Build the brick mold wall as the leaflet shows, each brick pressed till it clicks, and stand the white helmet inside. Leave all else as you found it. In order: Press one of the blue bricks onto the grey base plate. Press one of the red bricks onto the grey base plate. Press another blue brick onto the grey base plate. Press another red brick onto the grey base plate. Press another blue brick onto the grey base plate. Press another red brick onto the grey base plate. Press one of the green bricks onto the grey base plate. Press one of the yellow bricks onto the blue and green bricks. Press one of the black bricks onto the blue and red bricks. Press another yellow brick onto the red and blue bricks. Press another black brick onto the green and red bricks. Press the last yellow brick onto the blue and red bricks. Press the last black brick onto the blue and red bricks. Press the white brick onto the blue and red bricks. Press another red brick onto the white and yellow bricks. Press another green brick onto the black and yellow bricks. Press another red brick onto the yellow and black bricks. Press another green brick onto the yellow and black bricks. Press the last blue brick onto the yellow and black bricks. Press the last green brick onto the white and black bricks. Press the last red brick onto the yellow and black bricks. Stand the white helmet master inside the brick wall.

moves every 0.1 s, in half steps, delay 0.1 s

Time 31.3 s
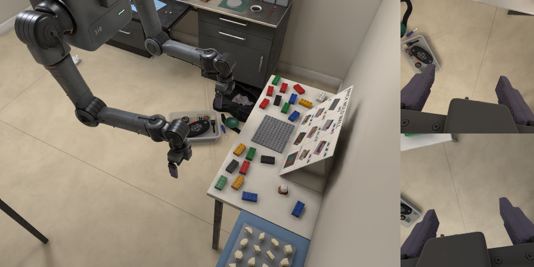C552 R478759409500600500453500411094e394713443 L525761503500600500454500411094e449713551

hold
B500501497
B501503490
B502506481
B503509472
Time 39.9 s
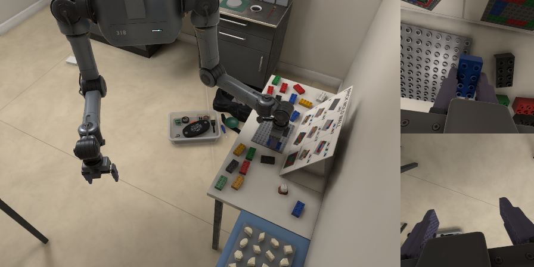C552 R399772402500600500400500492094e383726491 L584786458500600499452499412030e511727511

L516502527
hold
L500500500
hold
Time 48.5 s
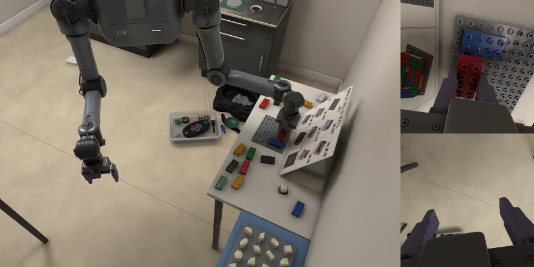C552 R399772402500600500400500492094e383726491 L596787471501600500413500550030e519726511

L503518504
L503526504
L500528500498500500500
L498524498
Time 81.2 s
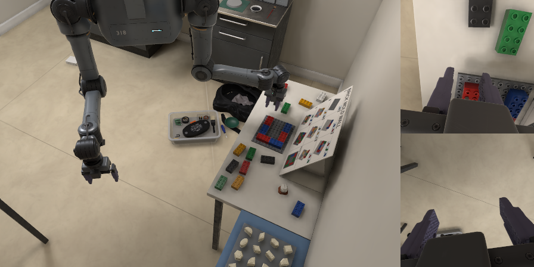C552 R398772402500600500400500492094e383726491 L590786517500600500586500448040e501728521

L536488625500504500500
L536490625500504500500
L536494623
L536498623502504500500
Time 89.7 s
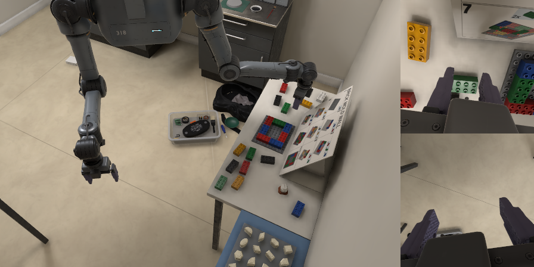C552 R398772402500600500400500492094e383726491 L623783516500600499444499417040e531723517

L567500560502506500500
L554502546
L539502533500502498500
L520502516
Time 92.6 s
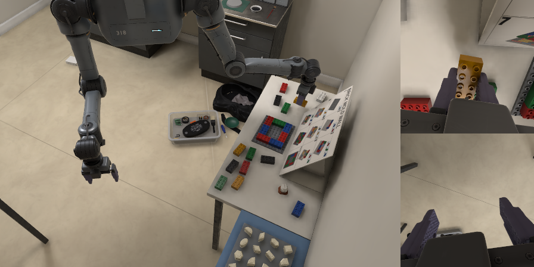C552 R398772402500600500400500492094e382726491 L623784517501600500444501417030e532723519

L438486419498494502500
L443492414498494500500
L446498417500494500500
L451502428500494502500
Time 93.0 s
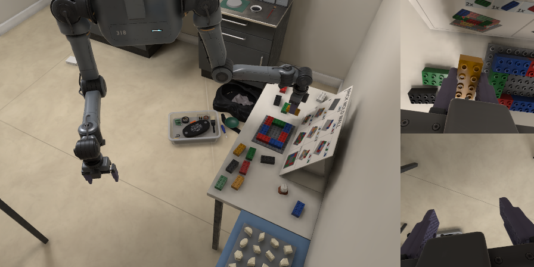C552 R398772402500600500400500492094e382726491 L612781501500600500447500415030e523725515

L460502445
L471502459498496500500
L483502479
L494500493500500500500
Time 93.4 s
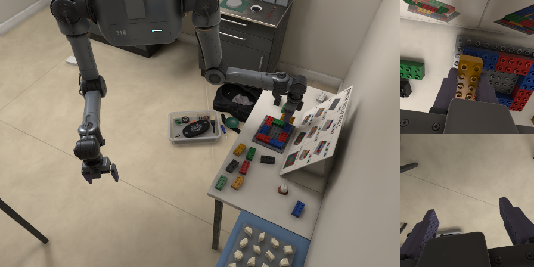C552 R398772402500600500400500492094e382726491 L603782490500600500450500413030e516727514

L500500500
hold
hold
L500508500
L502518502
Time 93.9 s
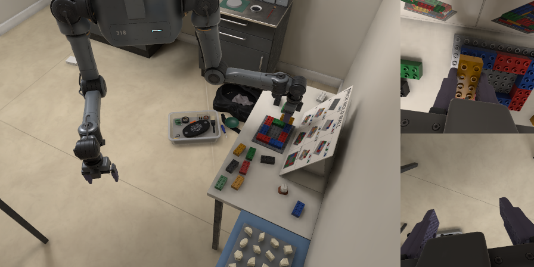C552 R398772402500600500400500492094e383726491 L603782490500600500450500414030e516727514

L500526502
L500528500
L500524500
L500518500
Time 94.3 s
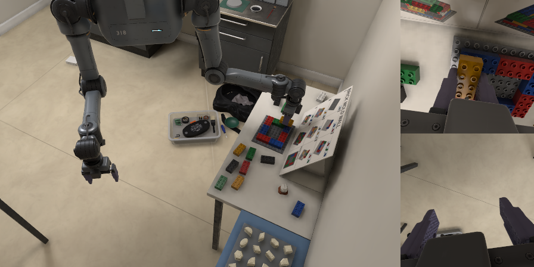C552 R398772402500600500400500492094e383726491 L603787490500600500450500414030e516727514

hold
hold
L498502498
L498500498
hold
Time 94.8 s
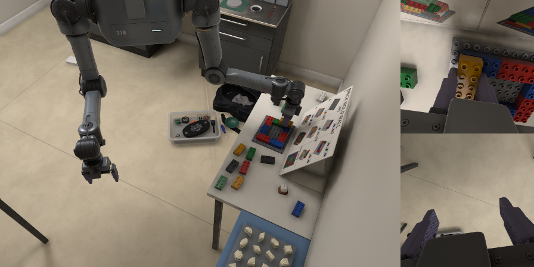C552 R399772402500600500400500492094e383726491 L603789490500600500450500414030e517727514

L500504500
L500504500
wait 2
L496514501
L494524501
hold
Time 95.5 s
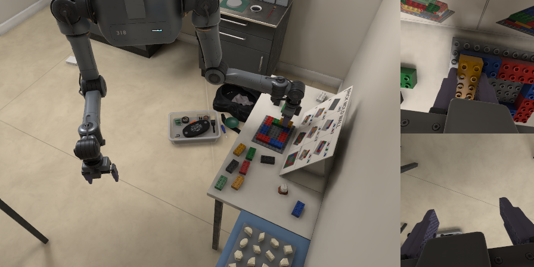C552 R399772402500600500400500492094e383726491 L603789490500600500450500414030e516727514

hold
hold
L496510501
L500502500500500500510
L500500500
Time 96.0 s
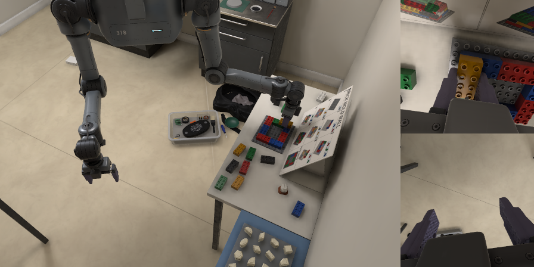C552 R399772402500600500400500492094e383726491 L603790490500600500450500414030e516727514

hold
hold
hold
hold
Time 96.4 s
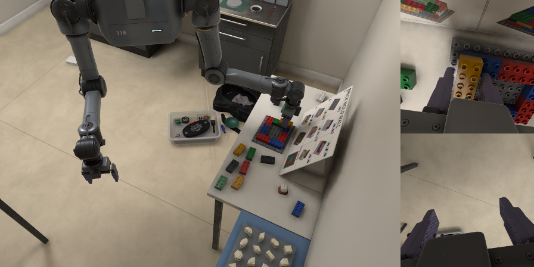C552 R398772402500600500400500492094e383726491 L603790490500600500450500414040e516727514

L502496500
L500478500
L499462496
L488470480500496500500
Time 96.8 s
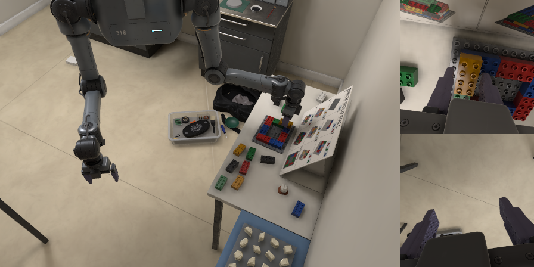C552 R398772402500600500400500492094e383726491 L603787490500600500450500414040e516727514

L475484458500492500500
L460490437500488502500
L455488421500484500500
L449488412500482500500
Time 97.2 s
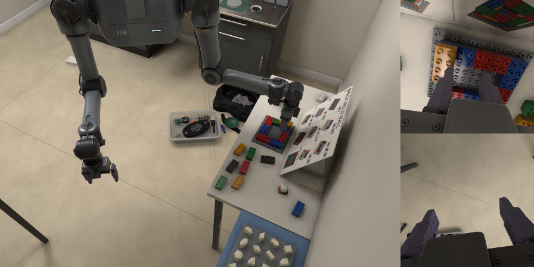C552 R398772402500600500400500492094e382726491 L597782479500600500456500410040e514727514

L444492407500480500500
L444500405500480500500
L446504405500480500500
L449508412498482500500
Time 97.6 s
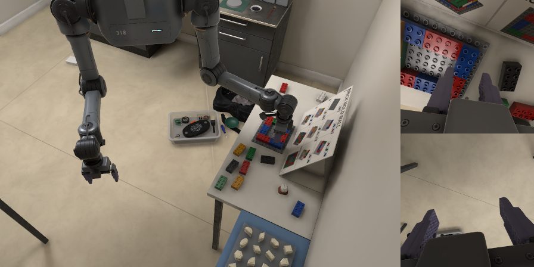C552 R398772402500600500400500492094e382726491 L585781458500600501470501405040e512727513

L453510420498484500500
L462508436500488502500
L474506454500492502500
L487504476498496500500
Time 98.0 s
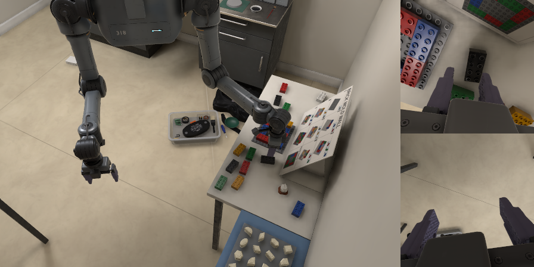C552 R399772402500600500400500492094e382726491 L575783441500600501481501402040e514726507

L494502493
hold
L500500500500500500500
hold
L500506500
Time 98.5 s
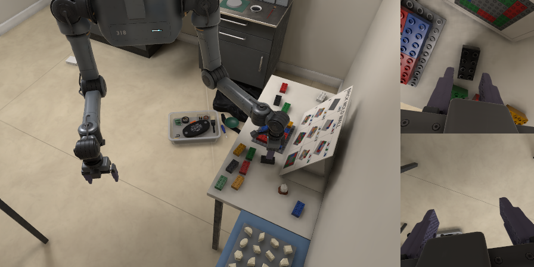C552 R398772402500600500400500492094e383726491 L575783440500600500482500402040e514726507

L502538500
L502566498
L500560498
L500536498500500500460
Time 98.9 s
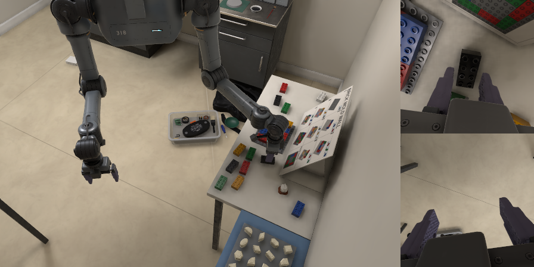C552 R398772402500600500400500492094e383726491 L575793440500600500482500402040e513726504

hold
L500504502
L500500502
hold
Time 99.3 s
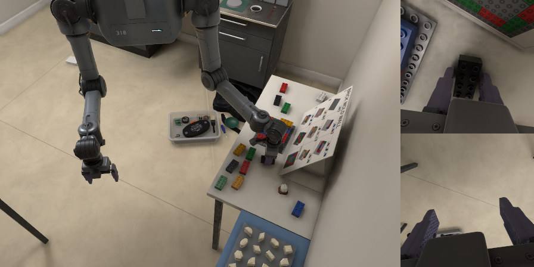C552 R398772402500600500400500492094e383726491 L575796440500600500482500402036e513726504

hold
L500496500
L500470500
L502448502500498500500
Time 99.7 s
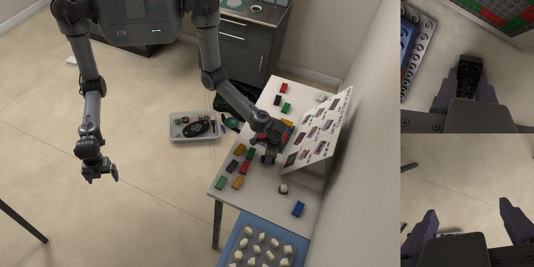C552 R398772402500600500400500492094e383726491 L575795440500600500482500402030e513726505

L513456516500486500500
L523474530500470500500
L532480548500454500500
L541480559500444500500
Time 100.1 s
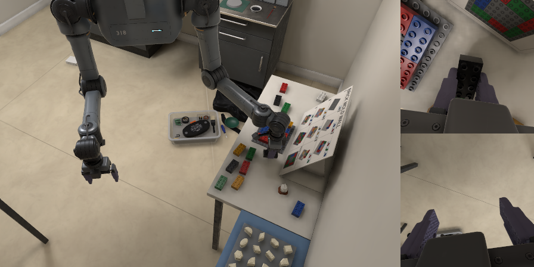C552 R398772402500600500400500492094e383726491 L578786445500600500498500400030e514727508

L547480568500438500500
L549482570502434500500
L551486571502432500500
L549490572500434500500
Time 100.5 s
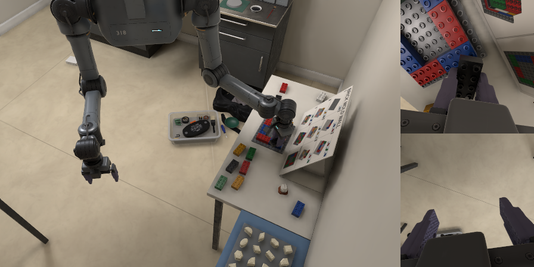C552 R398772402500600500400500492094e383726491 L589782460500600500545500411030e517727511

L546496566500438500500
L541500561502442500500
L534502548502454500500
L526504536500468500500
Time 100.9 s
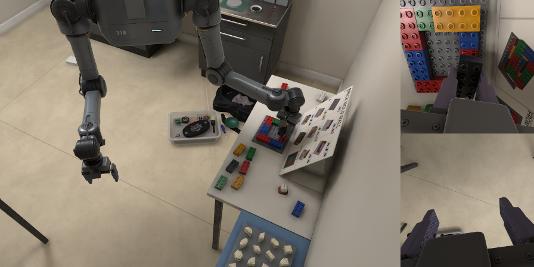C552 R398772402500600500400500492094e383726491 L598781474500600500580500440030e520726512

L512504518500482500500
hold
hold
L502508498500500500500
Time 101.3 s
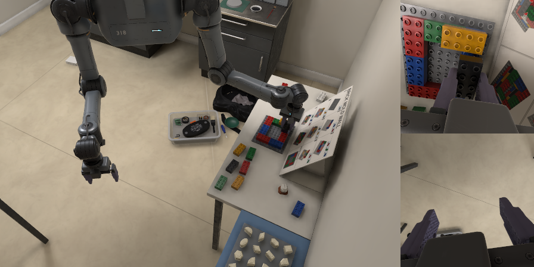C552 R398772402500600500400500492094e383726491 L601782477500600500587500450030e521726512

L502518498500498500500
L500526498
L500528500
L500526500
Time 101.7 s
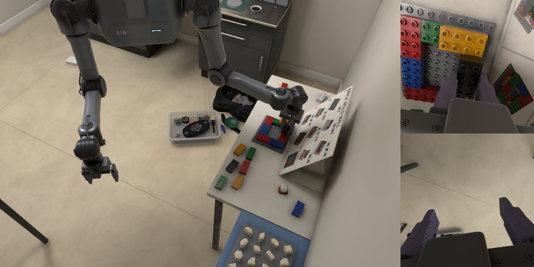C552 R398772402500600500400500492094e383726491 L601785477500600500587500451030e521726510

L500518502
L500508500
hold
hold
L496516501
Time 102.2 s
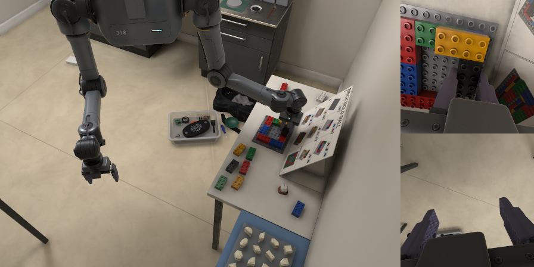C552 R399772402500600500400500492094e383726491 L601789477500600500587500451030e520725508

L495524503e487502498
L493524504
L493520504
hold
